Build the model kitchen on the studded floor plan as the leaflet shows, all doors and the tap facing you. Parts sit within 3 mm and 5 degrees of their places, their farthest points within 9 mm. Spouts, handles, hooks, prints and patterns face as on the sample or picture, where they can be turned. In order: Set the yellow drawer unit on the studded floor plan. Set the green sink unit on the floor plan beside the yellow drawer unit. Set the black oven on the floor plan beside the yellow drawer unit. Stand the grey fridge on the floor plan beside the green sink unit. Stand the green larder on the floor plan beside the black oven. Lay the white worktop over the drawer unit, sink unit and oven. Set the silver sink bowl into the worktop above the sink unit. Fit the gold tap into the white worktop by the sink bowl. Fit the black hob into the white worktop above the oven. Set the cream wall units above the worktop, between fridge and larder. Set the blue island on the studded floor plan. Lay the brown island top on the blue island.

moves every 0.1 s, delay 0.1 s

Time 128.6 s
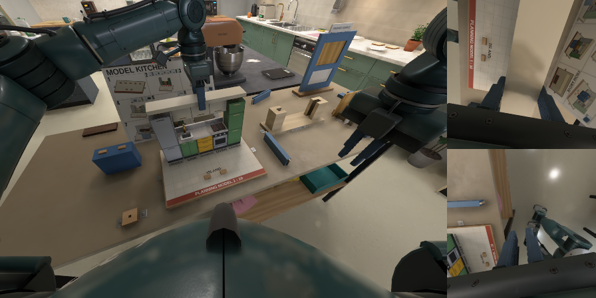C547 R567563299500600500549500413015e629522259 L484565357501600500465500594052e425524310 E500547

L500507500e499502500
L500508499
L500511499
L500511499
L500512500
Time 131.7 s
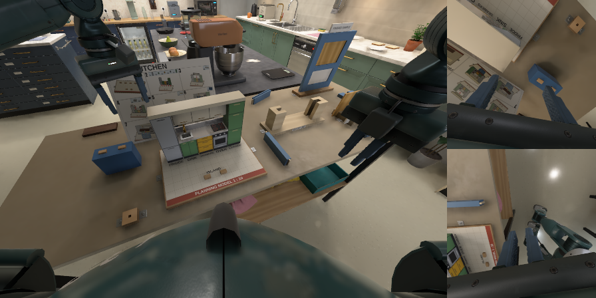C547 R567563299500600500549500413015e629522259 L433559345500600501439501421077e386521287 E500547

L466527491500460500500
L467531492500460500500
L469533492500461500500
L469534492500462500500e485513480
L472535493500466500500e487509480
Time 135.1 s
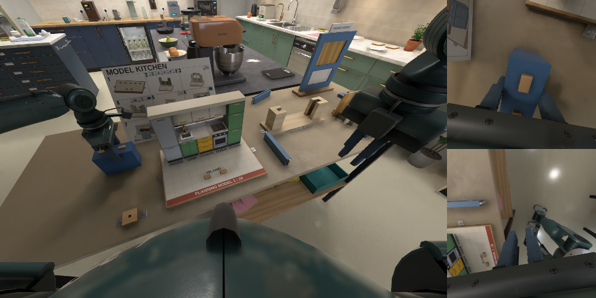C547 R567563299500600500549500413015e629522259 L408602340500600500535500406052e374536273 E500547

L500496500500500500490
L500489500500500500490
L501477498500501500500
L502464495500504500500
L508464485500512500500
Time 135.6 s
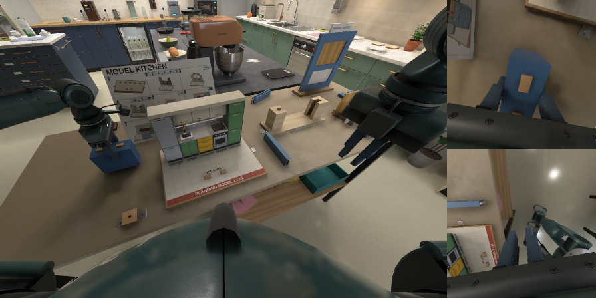C547 R567563299500600500549500413015e629522259 L408596339500600500534500406052e374534272 E500547

L518477470500523500500
L525490459500532500500
L527496456500535500500
L528499458500536500500e494500484
L529500460499538500500e496498489
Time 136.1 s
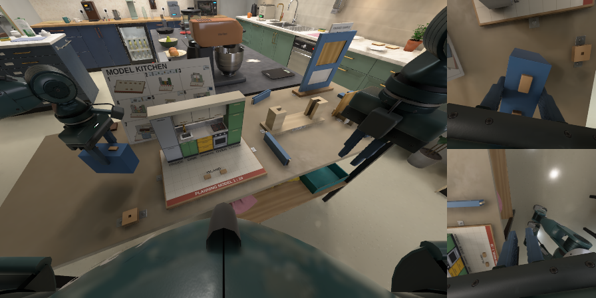C547 R567563299500600500549500413015e629522259 L419587322500600501485501401052e370534262 E500547

L532500463499539500500
L534500468499540500500
L535499475499540499500
L536499481499541499500
L538499486500542500500
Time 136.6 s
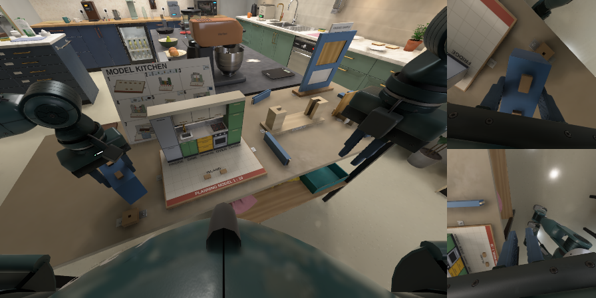C547 R567562299500600500549500413015e629522259 L436587305500600500423500436052e371533267 E500547

L539499490500542500500e517490534
L540499496500541500500e524489539
L541499501500541500500e528491541
L542499507500541500500e533495542
L541499513500540500500e535496539
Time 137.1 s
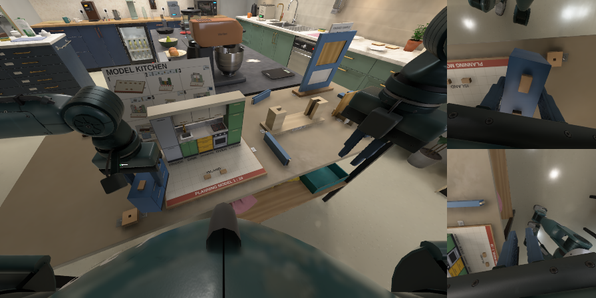C547 R567563299500600500549500413015e629522259 L457588301500600500400500509052e385529287 E500547

L541499518500539500500e538497536
L541499523500538500500e538498532
L541499527501537500500e540500529
L541499531501536500500e539500525
L538501531500534500500
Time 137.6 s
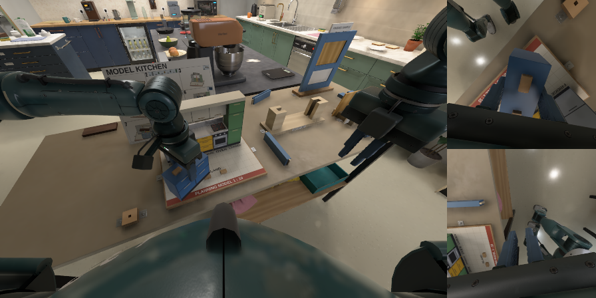C547 R567563299500600500549500413015e629522259 L479587312500600500430500572052e406528304 E500547

L534504529500531500500
L526508522501523499500
L514511513501513499500
L504510505
L500505501500501500500
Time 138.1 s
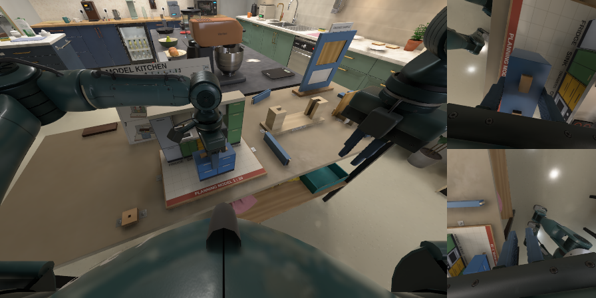C547 R567563299500600500549500413015e629522259 L493591323501600500465500594052e418532309 E500547

hold
L499499500
hold
L499501500
L498506500
L498510501
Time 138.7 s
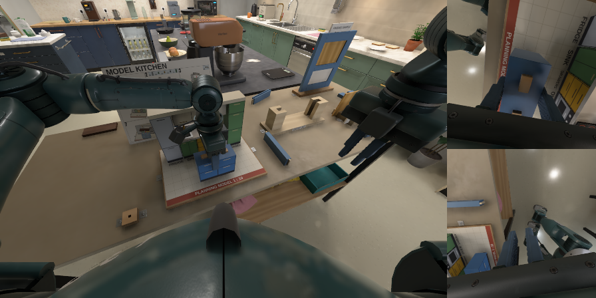C547 R567563299500600500549500413015e629522259 L493593323501600500465500594052e418532309 E500547

L499511501500499499500
L500511501
L500511499500500500500
L499510500
L499511500
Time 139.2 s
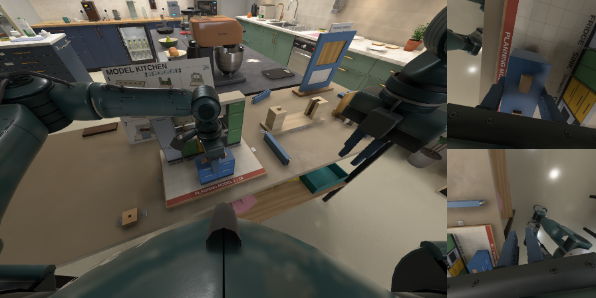C547 R567563299500600500549500413015e629522259 L493598323501600500465500594052e418536310 E500547

L499510500
hold
hold
L499505500
L499502500500500500516
L499501500
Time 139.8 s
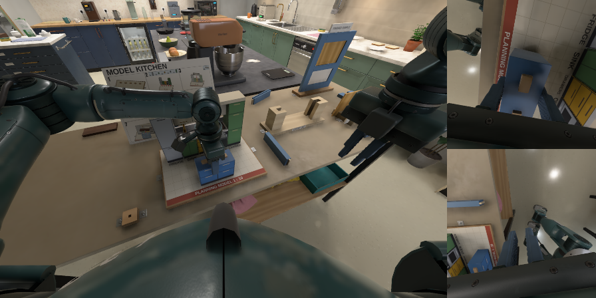C547 R567563299500600500549500413015e629522259 L493599323501600500465501594052e418536310 E500547

hold
hold
L500498500
L500491500e501493500
L500481500500499500500e499487499
